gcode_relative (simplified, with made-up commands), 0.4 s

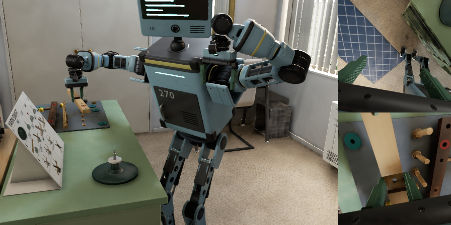R 287 -532 135, 1 -1 -100, 90 -43 1, 36. L 320 351 368, 0 -1 -100, 0 -100 1, 110. Base. Camera 1346 941 643, -75 -59 -31, -62 78 1

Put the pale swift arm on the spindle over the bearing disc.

T1 G91 G1 X38.4 Y85.2 Z0.8 A0.0 B-0.5 C5.6 S23.8
